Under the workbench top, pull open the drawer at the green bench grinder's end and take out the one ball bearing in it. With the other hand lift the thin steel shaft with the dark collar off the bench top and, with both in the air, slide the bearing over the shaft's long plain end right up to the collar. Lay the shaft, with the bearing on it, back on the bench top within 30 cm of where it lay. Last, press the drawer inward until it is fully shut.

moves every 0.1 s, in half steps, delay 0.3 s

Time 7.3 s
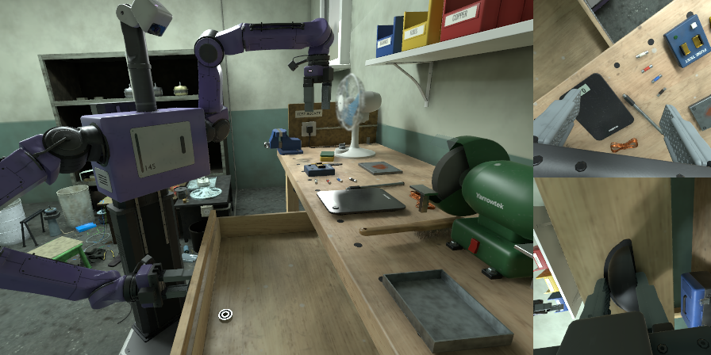C518 R451613396600500508500600500033e339557366 L542518481500600500565500576094e458467489

L515516500500520500460
R496502501 L522522497500524500472
R475502498 L524526496500528500500
R450500496 L526526496500530500500
R427490496 L524526498500532498500
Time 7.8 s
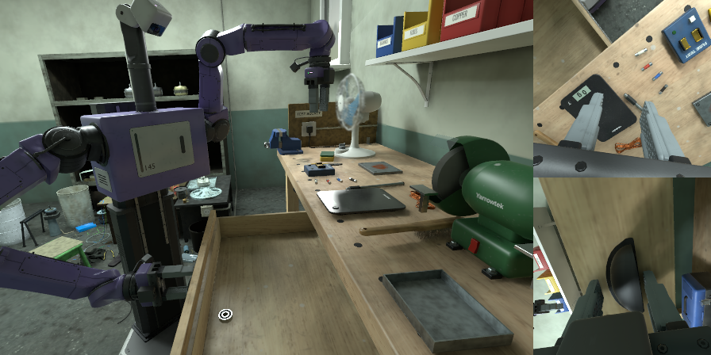C518 R450613396600500507500600500050e339557366 L543519481500600500571500570030e459467489

R423476497 L524526498500534498500
R443440496 L526528497500534500500
R467406494 L528528497500532500500
R487388483495500503500 L528528497500532500500e526510496
R491400465486500510500 L527528499500532498500
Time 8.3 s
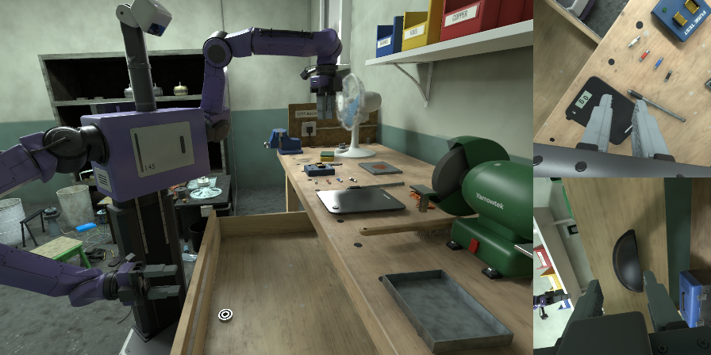C518 R438610396600500507500600500050e332551367 L549525480500600500586500551026e465468490

R493440438475502517500 L526526497501532498500
R492484418468502520500e475446523 L526526496502532500500e515508500
R494514404465504523500 L526526496500532500500e528510503
R493524401463504526500 L528528495500532500500
R497522406463504526500 L528528497500532500500
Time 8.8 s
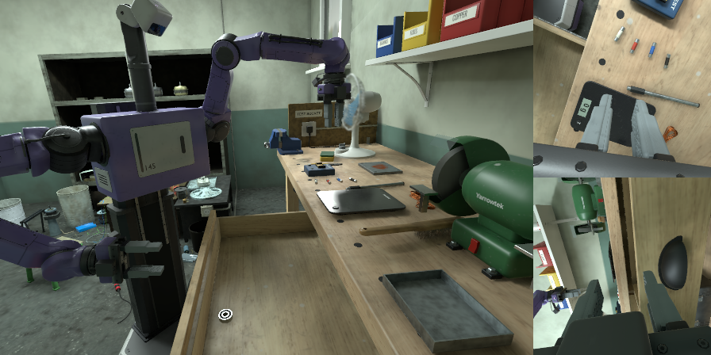C518 R434591388600508506492599490050e319532373 L555532480500600501596499528026e471469490

R498518412463502526500 L526528497500534500500
R504514425464500528500 L524526498500534500500
R510510435464496528500 L526528497500532498500
R520506456466492529500 L526528497500532498500
R528502470466488529500 L526528497500532498500
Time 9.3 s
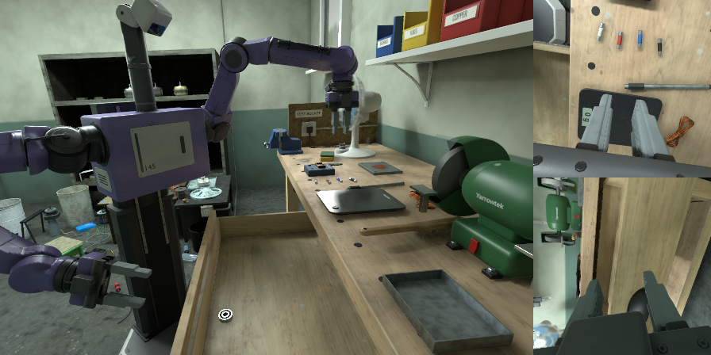C518 R434596367596528499473589463050e317526375 L561538479500600501600500502026e478472491

R539494490468486529500 L526528497500532500500
R545490505471484530500 L528526497502532500500
R553486524474480529500 L528526497500532500500
R557482539475476531500 L526526497500532500500
R562480548477474531500 L524528498500532500500
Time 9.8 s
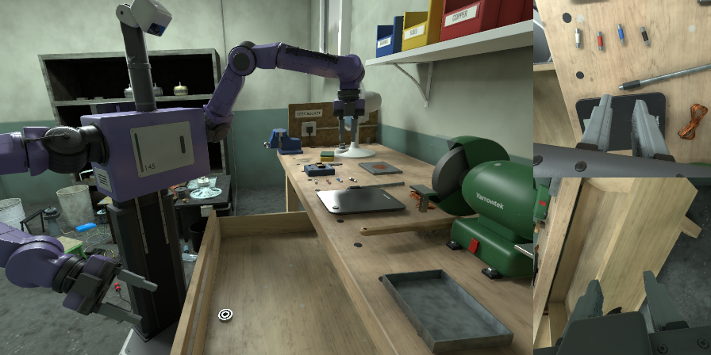C518 R439597359588548495460569439050e319527373 L567544478501600501597500477026e484475493

R565476554477474531500 L526528497500532498500
R565478554479474530500e575576462 L526528496500534498500
R565476554479474530500 L528528495500532500500
R563478552479474530500 L526528497502532500500e526526497
R563476552477472531500 L526528497500532500500e526526497
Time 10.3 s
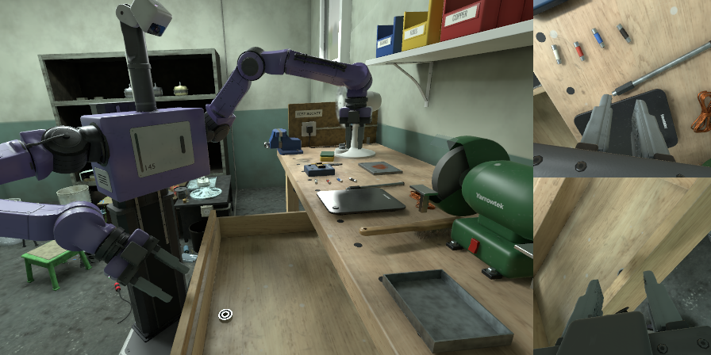C518 R451593367576565500459548423050e328537367 L572550478501600501589500455026e491479494

R563476552477472531500 L526528497500532500500
R563476552477472531500 L526526497500532500500
R562476550477474531500 L526528497500532500500
R557480545477474533500e640496498 L526528497500534498500
R546492534480474534500 L526526497500534498500
